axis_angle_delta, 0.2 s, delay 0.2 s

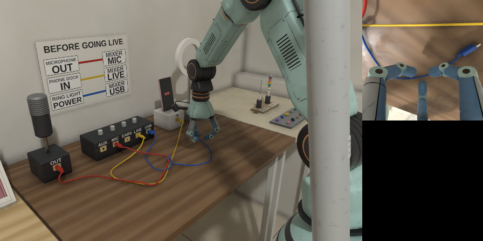R 417 -109 42, -1 1 -100, 6 -100 -1, 26, tips 0 -21 132, 18 11 133, -18 10 133. Base. Camera -166 620 493, 63 -68 -38, -73 -68 0

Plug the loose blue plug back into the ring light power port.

position: 5.4 -4.4 0.0; rotation: -0.01 0.00 1.00 27.3; gripper: 2.6; thumb: 0.0 0.0 0.0; index: 0.0 0.0 0.0; middle: 0.0 0.0 0.0
base: 0.0 0.0 0.0
